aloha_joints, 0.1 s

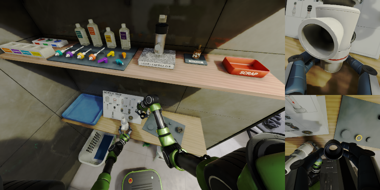R joints -13 15 101 33 -92 129, 549 -55 208, 0 0 -100, -30 -95 0, 40, tips 0 -28 144, 12 29 146, -12 30 146. L joints -6 -9 66 116 -41 -32, 539 116 27, 97 -3 -22, -3 -100 0, 50, tips 0 33 145, 12 -33 146, -12 -34 146. Torso joints 808. Base. Camera 112 -8 934, 68 -7 -73, -11 -99 0
[-0.110, -0.160, 1.157, 2.030, -0.710, -0.558, 0.40, 0.000, 0.033, 0.145, 0.012, -0.033, 0.146, -0.012, -0.034, 0.146, -0.220, 0.255, 1.766, 0.584, -1.612, 2.247, 0.32, 0.000, -0.028, 0.144, 0.012, 0.029, 0.146, -0.012, 0.030, 0.146, 0.808, 0.000, 0.000, 0.000]

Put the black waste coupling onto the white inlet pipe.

[-0.110, -0.159, 1.150, 2.032, -0.712, -0.558, 0.28, 0.000, 0.004, 0.136, 0.012, -0.009, 0.140, -0.012, -0.008, 0.139, -0.348, 0.332, 1.735, 0.572, -1.622, 2.311, 0.20, 0.000, 0.000, 0.133, 0.012, 0.005, 0.138, -0.012, 0.003, 0.138, 0.808, 0.000, 0.000, 0.000]
